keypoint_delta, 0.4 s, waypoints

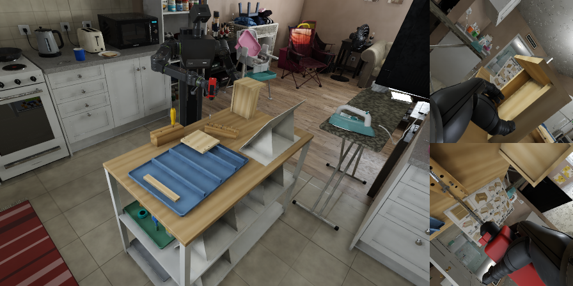R 39 582 1347, 29 4 -96, 95 10 29, 31, tips 13 -3 105, 21 44 100, 4 38 100, -12 40 99, -24 48 90. L 258 736 1766, -45 0 -89, -89 0 45, 44, tips 13 -11 105, 17 -67 105, 4 -67 105, -10 -68 102, -23 -70 91. Base. Camera 1646, 4 57 82, 100 -7 0

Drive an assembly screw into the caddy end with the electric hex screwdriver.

R509491508525500507496495502t497526502i495487493m501493495r504492494l503494497 L499500499497499502505499498t500500500i500500500m500500500r500500500
